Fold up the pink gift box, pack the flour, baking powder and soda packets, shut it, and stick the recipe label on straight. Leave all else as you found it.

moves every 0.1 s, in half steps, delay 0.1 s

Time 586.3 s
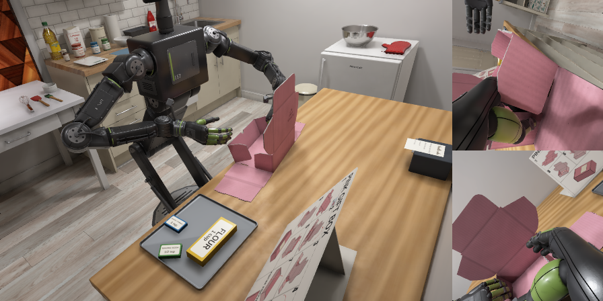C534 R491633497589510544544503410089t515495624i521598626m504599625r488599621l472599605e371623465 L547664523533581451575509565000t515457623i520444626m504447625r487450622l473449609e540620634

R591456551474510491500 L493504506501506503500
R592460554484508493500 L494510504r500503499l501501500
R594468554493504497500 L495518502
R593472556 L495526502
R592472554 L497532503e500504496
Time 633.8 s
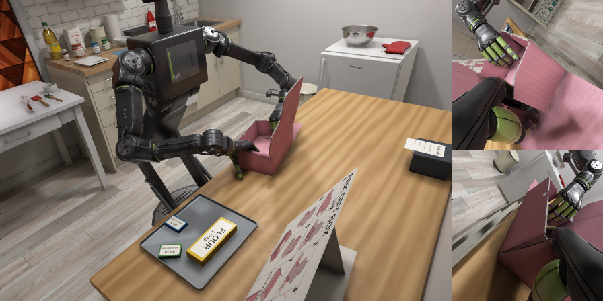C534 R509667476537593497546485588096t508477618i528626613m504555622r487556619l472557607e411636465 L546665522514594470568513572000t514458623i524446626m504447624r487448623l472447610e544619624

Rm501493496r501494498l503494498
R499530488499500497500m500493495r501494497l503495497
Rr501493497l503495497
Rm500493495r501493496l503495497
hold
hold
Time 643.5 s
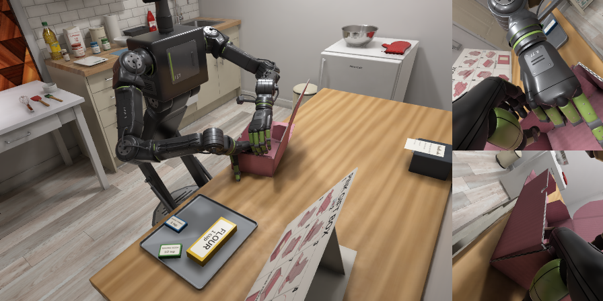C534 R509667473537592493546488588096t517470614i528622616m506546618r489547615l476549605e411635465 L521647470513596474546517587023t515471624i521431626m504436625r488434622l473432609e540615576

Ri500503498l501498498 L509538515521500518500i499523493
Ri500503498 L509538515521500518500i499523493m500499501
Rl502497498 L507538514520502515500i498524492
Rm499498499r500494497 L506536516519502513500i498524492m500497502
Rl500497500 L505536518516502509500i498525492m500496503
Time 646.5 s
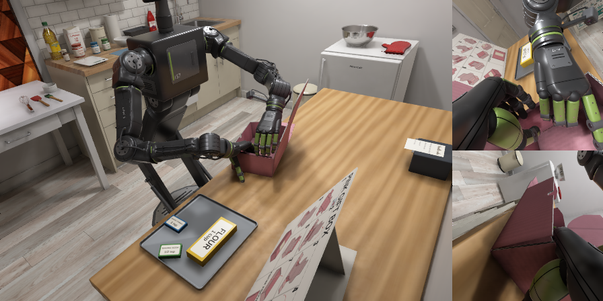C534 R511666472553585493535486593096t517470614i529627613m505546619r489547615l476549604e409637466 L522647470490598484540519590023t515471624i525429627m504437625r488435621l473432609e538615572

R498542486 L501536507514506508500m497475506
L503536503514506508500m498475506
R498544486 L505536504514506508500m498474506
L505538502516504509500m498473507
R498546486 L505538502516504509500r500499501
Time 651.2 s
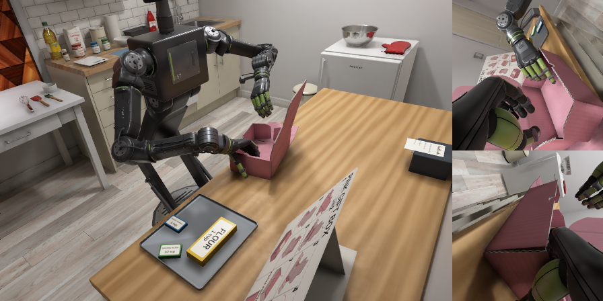C534 R511664471553583485538493592081t512489623i524613621m504557624r487558621l473560609e407636465 L531637520534584459551520584021t515471624i521436625m504435625r488434622l473433610e546611631

Ri500492503r500502500
Rt501507501i500492503
Rt501509500i499492502
Rt501509500i499492502
Rt501509500i499492502
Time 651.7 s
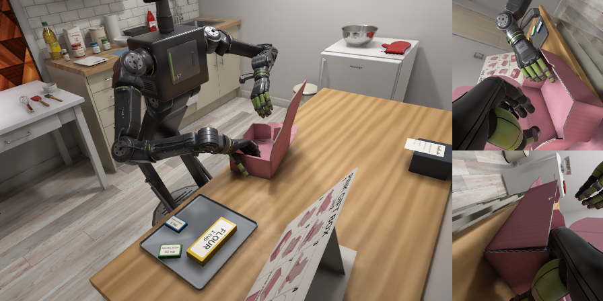C534 R511664471553583485538493592064t513501625i524599626m504561625r487562621l472563609e407636465 L531637520534584459551520584021t515471624i521436625m504435625r488434622l473433610e546611631

Rt502498499i498501499m500495500r500496500l500496500
R502500496493502501500t501500499i498505498r500495500l500495500
R504502491488506503500t501503499i498505497m500495500r500495500
R507500488484508502500t500506500i499501499m500495500r500495500l500495500
R509500489484510502500t500508500i500497499m500495500r500495500l500495500
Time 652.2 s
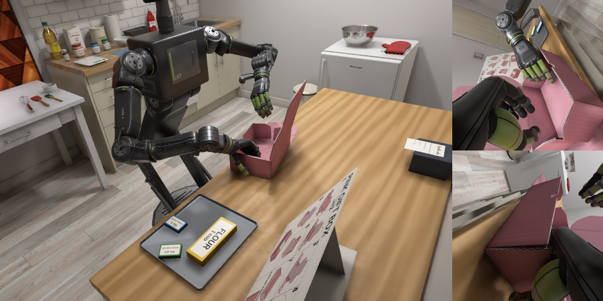C534 R512664470552583480540497592054t515508624i521597626m504556625r487557622l472559609e407636465 L531637520534584459551520584021t515471624i521436625m504435625r488434622l473433610e546611631

R508502486484510502500t500508500i500495500m500495500r500495500l500495500
R507502488487508501500t500503500
R505500493491504500500i500495500
R501500498496502500500i500495500m500499499
R498500499i500495500
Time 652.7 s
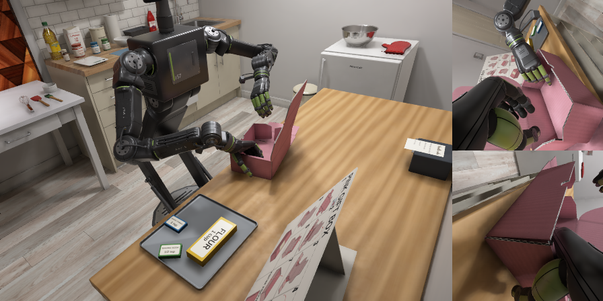C534 R514665466549580466546509588041t515515624i521591625m504552626r487551622l472553609e409635465 L531637520534584459551520584021t515471624i521436625m504435625r488434622l473433610e546611631

Ri500495500
R496498505500504500500i500495500
R493498512500506500500i500495500
R487498519498510499500i500495500
R484498526498512499500i500495500
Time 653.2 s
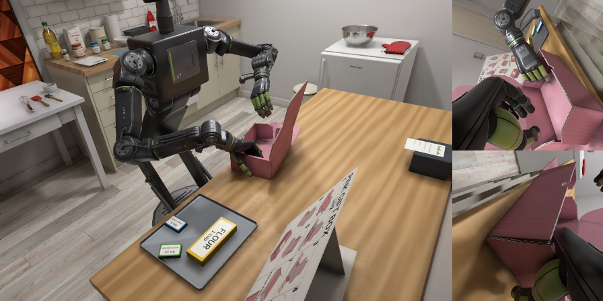C534 R513665467548581465548510587038t515515624i521583625m504552626r487551622l472553609e408636465 L531637520534584459551520584021t515471624i521436625m504435625r488434622l473433610e546611631

R484498530500514500500i500495500
R484498532500516500500i500495500
R484498532500516500500i500495500
R484498530500514500500i500495500
R487500525500512500500i500495500
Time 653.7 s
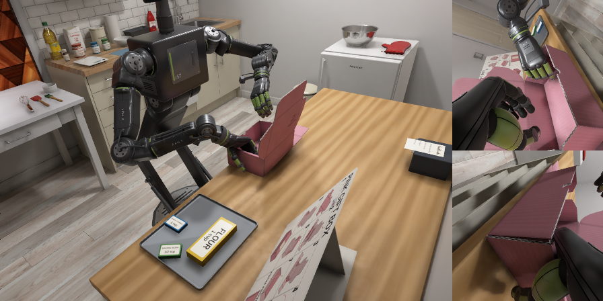C534 R509665474543580459559510580034t515515624i521576625m504551625r487551622l472553609e404639468 L531637520534584459551520584021t515471624i521436625m504435625r488434622l473433610e546611631

R490500518498508499500i500495500
R493508510498504499500i500495500
R496516505500502500500i500495500
R497520501i500495500
R496526498i501496500
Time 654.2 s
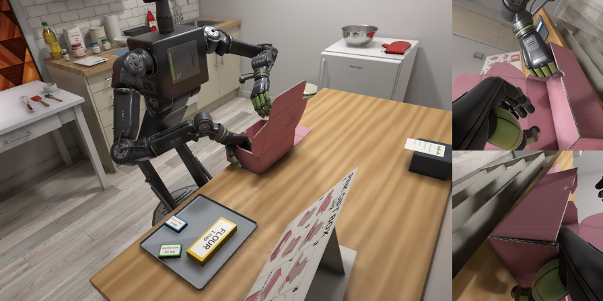C534 R507665478541580456564509576030t515515624i520568625m504551625r487551622l472553609e402642471 L531637520534584459551520584021t515471624i521436625m504435625r488434622l473433610e546611631

R495526496i501496500
R495526496i502496500
hold
Ri502496500
Rt501514499i501498500m500499500r500502500l500502500
R494518493495506507500t502527495i501491497m501495497
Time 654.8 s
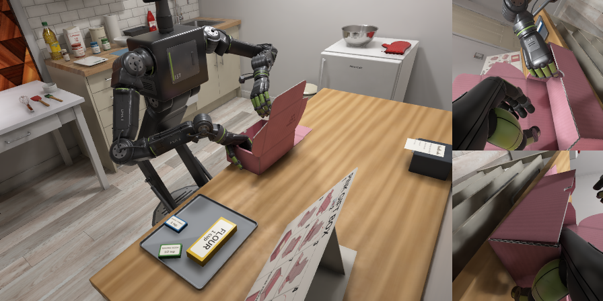C534 R508666479543580458564507577028t515514624i520565625m504551625r487551622l472553609e402642471 L531637520535584459551520584021t515471624i521436625m504435625r488434622l473433610e546611631

R492508492495508507500t503537490i501485495m501492496
R493498495495510507500t503531489i501482494m501493496
R496488498497510503500t503527490i500487496m500489496r500497500l500497500
R497486501t503526490m501484493r500496500l500496500
Ri499492498r500495500l501495500
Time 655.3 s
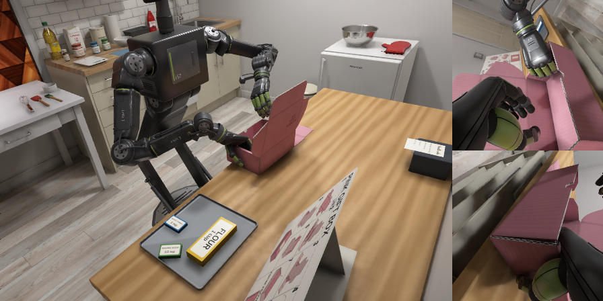C534 R507665478538580454568510573004t516533623i521552621m505551625r487553622l472555609e403642471 L531637519534584459551520584021t515471624i521436625m504435625r488434622l473433610e546611631

Rt503529488i499491497r500496500l501496500
hold
hold
hold
hold
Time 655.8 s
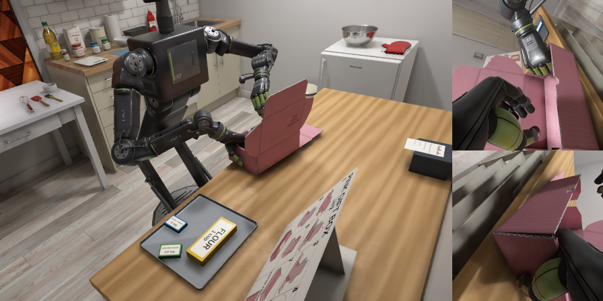C534 R506664478537580453568510572003t516532623i520551623m503548626r487548622l473549609e403642471 L531637520534584459551520584021t515471624i521436625m504435625r488434622l473433610e546611631

R496498500500496500500
R493498501501488498500
R492498503501482498500t502529488i500490496m503486492
R492498503500478500500r501496498
R494496504500480500500
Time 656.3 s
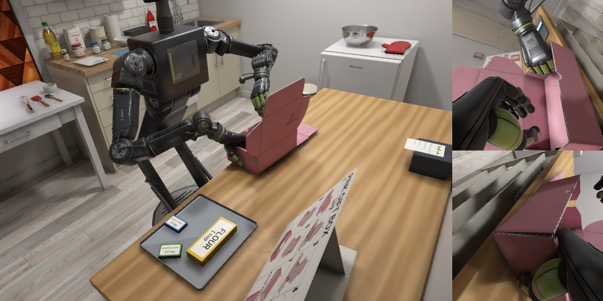C534 R506664478541580456563510577003t516532623i519551623m503548626r487547622l473549609e401640470 L531637520534584459551520584021t515471624i521436625m504435625r488434622l473433610e546611631

R495498502500484500500
R495508502501490498500
R497516501
R496524500
R495530498i501490495m502486492r500499499
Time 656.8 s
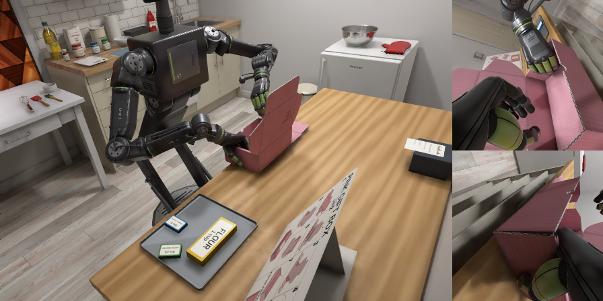C534 R505665479547580462553510584003t516532623i519551623m503548625r488546621l473549609e400638467 L531637520534584459551520584021t515471624i521436625m504435625r488434622l473433610e546611631

R493530497499500502500t503531487i501491496m502489495r501497498
hold
hold
R496518500497498503500 L491508516503514499500t500512500i500487500m500488500r500490500l500489500
R498510504493498506500e513508506 L483516534503526499500t500524500i500477500m500476500r500476500l499477499
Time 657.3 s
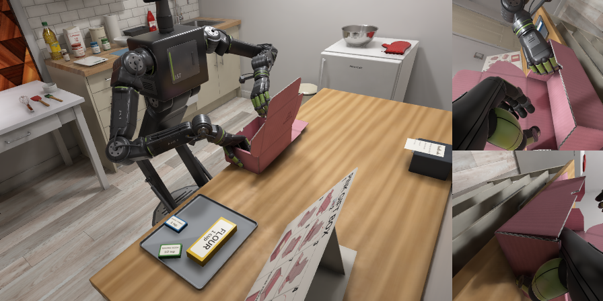C534 R505666479546580462553510584003t516531624i521551623m504548626r488546621l473549609e400638467 L531637520534584459551520584021t515471624i521436625m504435625r488434622l473433610e546611631

R500506504490498507500 L481520542500528500500t500532500i500469500m500469500r500474501l498475497
R498506504490498507500 L483524538499524502500l500482496
R497510501494496504500 L491534520500516500500i500488499r500487499l501492497
R497514501 L498544504500510500500
R497524501497498501500 L503546493m500499500l501498500
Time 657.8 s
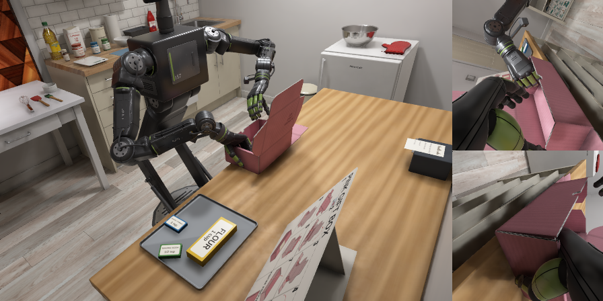C534 R506666479542580457550519585003t517531624i521551623m504548626r488545620l473549609e404638467 L527643528525584453568519571086t515504624i521403626m504403626r487406623l472405607e544607641

R497532501 L505544489
R497532501 L495528481l500498499
L486510472
R496532500 L481500468
L480498467
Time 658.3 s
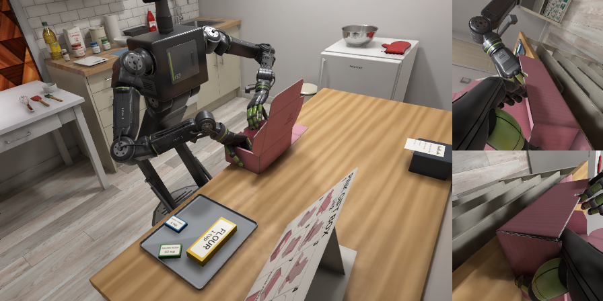C534 R506666479543580457549519585003t517531624i521550623m504547626r488544620l473549609e405638467 L526652525524584452569520570088t515505624i521402625m504402626r487401622l473404607e543612637

L479498469
L485500474
L512500499
L539500521t500498500
L558498521t500499500
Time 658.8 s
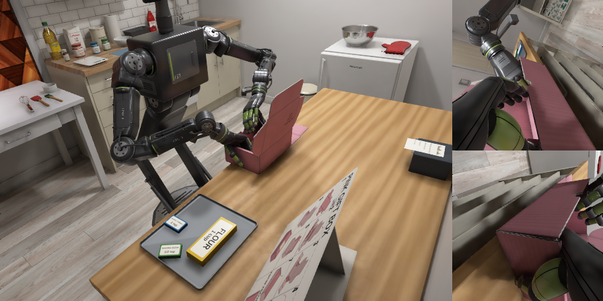C534 R506666479543580457549519585003t517531624i521551623m504547626r488544620l473549609e405638467 L523652519524585452569519570089t515506624i521402625m504402626r487401622l473404607e544615631

L564498504
L558500477
L546500459e512500464
L517500457
L490500463
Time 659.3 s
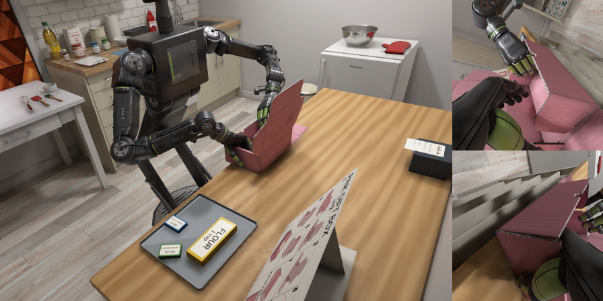C534 R506666479542580457549519585003t517531624i521551623m504547626r488544620l473549609e405638467 L537652518524584452569520569088t515505624i521402625m504402626r487401622l473404607e546612630

L476500465
L478498471
L497500503
L513498534
L513494534
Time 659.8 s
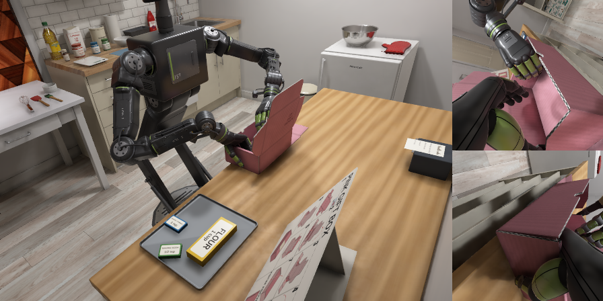C534 R506666479543580457549519585003t517531624i521551623m504547626r488544620l473549609e405638467 L534652511524585452569519570088t515505624i521402625m504402626r487401622l473404607e546614624

L504488517
L494474513
L490460524
L491450555
L495450576
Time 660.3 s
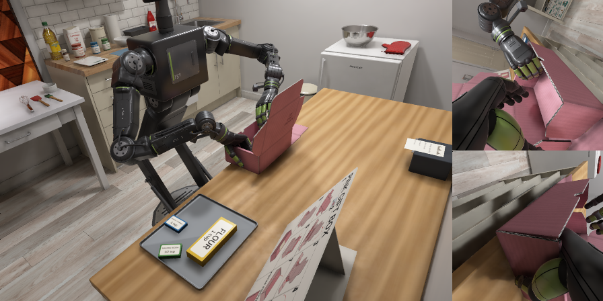C534 R506666479543580457549519585003t517531624i521551623m504547626r488544620l473549609e405638467 L534647519524584452569520570088t515505624i521402625m504402626r487401622l473404607e546609632

L497468556
L498490519
L501500498
hold
hold
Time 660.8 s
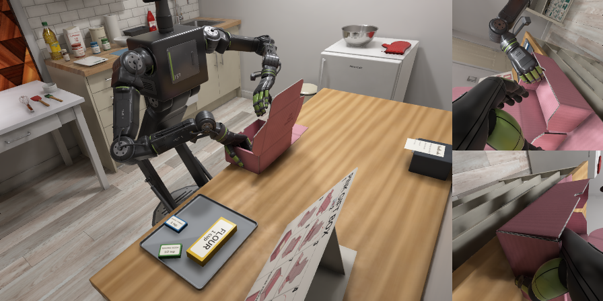C534 R506666479543580457549519585003t517531624i521551623m504547626r488544620l473549609e405638467 L533640530524584452569520570088t515505624i521402625m504402626r487401622l473404607e544603643

hold
L502500496
L504502495
L504502495
hold
hold
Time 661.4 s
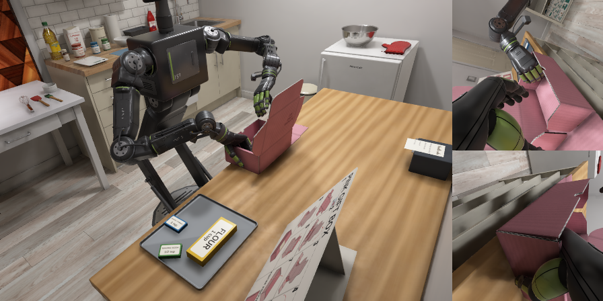C534 R506666479542580457549519585003t517531624i521551623m504547626r488544620l473549609e405638467 L534640530524584452569520570088t515505624i521402625m504402626r487401622l473404607e544603642

R497522501 L511498509501490518500
R497512501 L522498520501480538500
R497504501 L527498527500478544500
R497498501 L527496529499478541500
R497496501501496498500 L524496530501478542500
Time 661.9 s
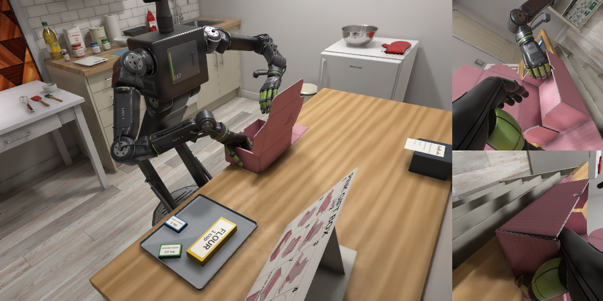C534 R506666479542580457549520585003t517531624i521551623m504547626r488544620l473549609e405638467 L538640534508589455552535578088t515505624i521402625m504402626r487401622l473404607e542602647

R497496501501494498500 L522498529501478542500
R497498501500494500500t500524491i499494497m501491495r500500501 L522498529501476542500
R497500501t500521492i499495497m501492495 L522498529501476542500
R497508501 L521498531499478541500
R496516500r500499499 L521500531499478541500
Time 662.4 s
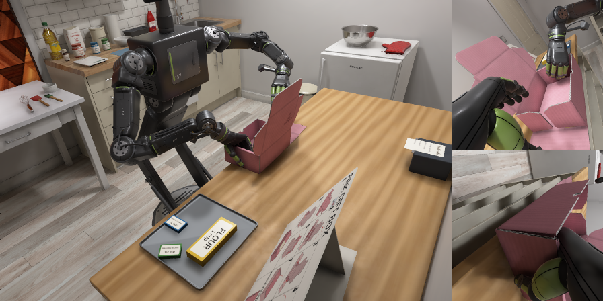C534 R506666479544580459546519587004t518531624i520552623m507548626r488545621l473549609e405637466 L544639542482587455517548586088t515505624i521402625m504402626r487401622l473404607e537599654

R496524500500498500500t499523492i500494498m498491495 L522502529500478544500
R496532500t500526490i500493497m499491495 L523502528500478544500
Rt501530488i500492497m500491495 L523500528501478542500
R496530498t502532487i500491496m501490495r500499499 L523502528501478542500
L521502527501478542500
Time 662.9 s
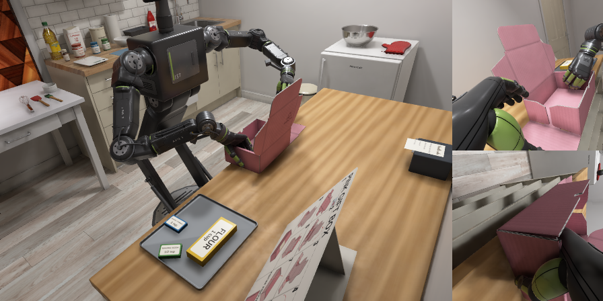C534 R506666479544580459545519587003t517530624i521550622m508547625r488544620l473549609e405637466 L549639551459575448479548585088t515505624i521402625m504402626r487401622l473404607e534597660

Rt502532486 L519504526501478542500e486496516
L508506521501482538500e484504517
L495512517502486531500e479512519
L485512513501486529500e473518521
L480516515500484530500e471518522
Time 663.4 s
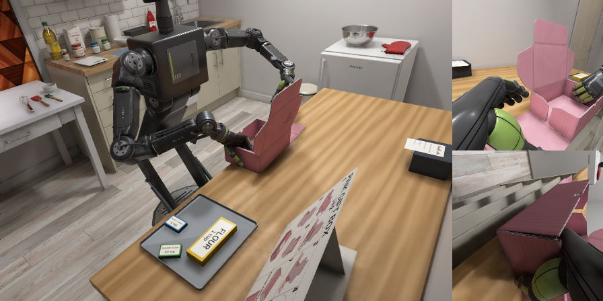C534 R506666479544580459545519587003t517531624i521550622m506547626r488544620l473549609e405637466 L550640557445559440450534579088t515505624i521402625m504402626r487401622l473404607e530597664

L477520518501484533500e466522522
L472522518502482536500e461524524
L469526521501480538500e456524526
L466528522501480542500e451524527
L465526524501480542500e441526529
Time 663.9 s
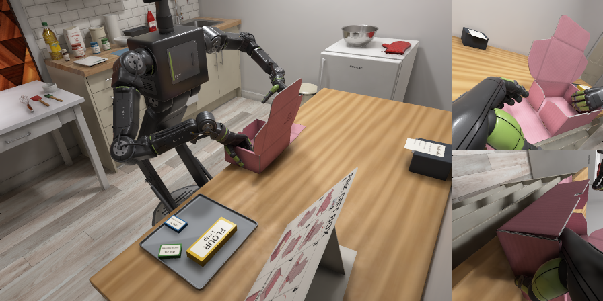C534 R506666479544580459545519587003t517531624i521551622m506547626r488544620l473549609e405638466 L543646563440540430429514569088t515505624i521402625m504402626r487401622l473404607e520603671

L465526524501478542500e436528526
L464528523501478542500e435526524
L464526523500478544500e435524519
L464526523500478544500e433520519
L464526521501478542500e432516516
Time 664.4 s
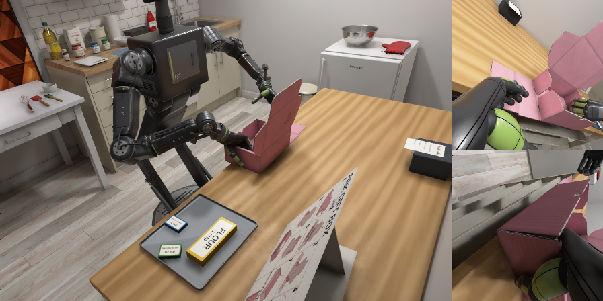C534 R506666479544580459545519587003t517531624i521551622m506547626r488544620l473549609e405637466 L533652570445516418417481552088t515505624i521402625m504402626r487401622l473404607e503610678

L464526523501478542500e431512513
L470520518500484535500e443508510
L486510507501492518500e472504503
hold
hold
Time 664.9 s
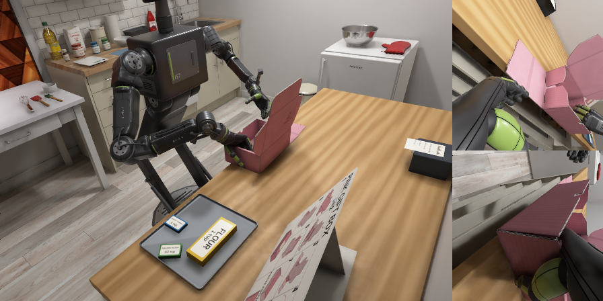C534 R506666479544580459545519587003t517531624i521551622m506547626r488544620l473549609e405637466 L527656575455503411418458540088t515505624i521402625m504402626r487401622l473404607e488613681

hold
hold
L500500496
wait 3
L508530497500498500500e488532488
L514560498500496500500e473564473
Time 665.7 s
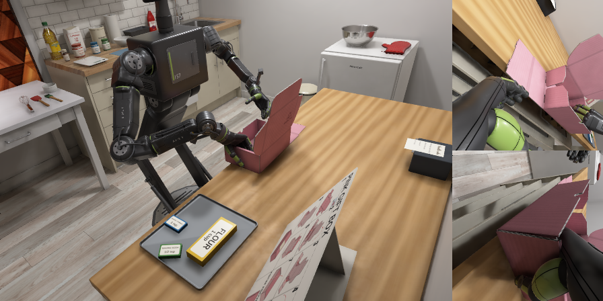C534 R506666479544580459545519587003t517531624i521551622m506547626r488544620l473549609e405637466 L527657575455503411418458540088t515505624i521402625m504402626r487401622l473404607e488613681

L519572497500496500500e466576463
L519568495502496501500e471568461
L526540485
L533508475
L539494471
